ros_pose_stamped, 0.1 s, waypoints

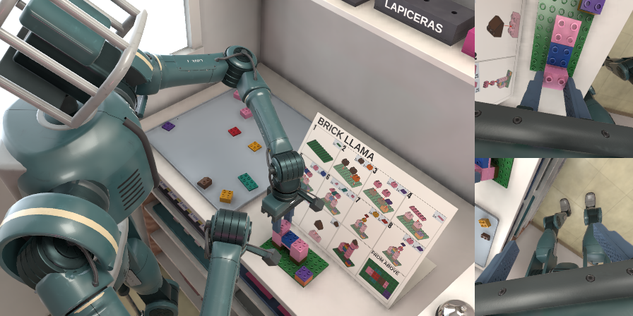R 298 -77 214, -7 26 -96, -5 -96 -26, 110. L 426 126 97, 0 1 -100, -71 -70 0, 30. Base. Camera 347 -661 1120, -3 70 -71, 100 3 -1
right_pose: {position: {x: 0.2983, y: -0.0773, z: 0.2144}, orientation: {x: -0.990, y: 0.020, z: 0.036, w: 0.132}}
right_gripper: {position: 0.1100}
left_pose: {position: {x: 0.4256, y: 0.1257, z: 0.0971}, orientation: {x: -0.922, y: 0.387, z: 0.004, w: 0.004}}
left_gripper: {position: 0.0301}
base: {forward: 0.0000, left: 0.0000, turn_left: 0.000}

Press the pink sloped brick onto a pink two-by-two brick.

right_pose: {position: {x: 0.2980, y: -0.0776, z: 0.2138}, orientation: {x: -0.991, y: 0.013, z: 0.038, w: 0.127}}
left_pose: {position: {x: 0.4259, y: 0.1260, z: 0.0972}, orientation: {x: -0.921, y: 0.390, z: 0.000, w: 0.003}}
left_gripper: {position: 0.0000}
base: {forward: -0.0002, left: -0.0001, turn_left: 0.000}
